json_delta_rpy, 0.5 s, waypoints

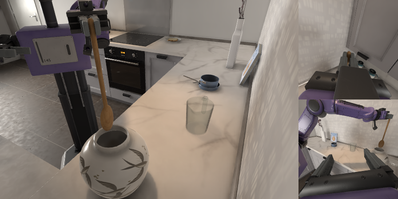R 397 -82 1289, 21 97 -7, 96 -20 21, 94. L 805 206 1432, 100 5 -1, 5 -100 0, 11. Camera 1238 206 1509, -81 24 -53, 29 96 -2

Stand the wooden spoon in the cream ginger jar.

{"right": {"position": {"x": -0.3, "y": -0.3, "z": 0.0}}, "left": {"position": {"x": 52.3, "y": 3.8, "z": -173.8}, "rotation": {"roll": -0.7, "pitch": 10.9, "yaw": 0.1}, "grip": 0.00}}
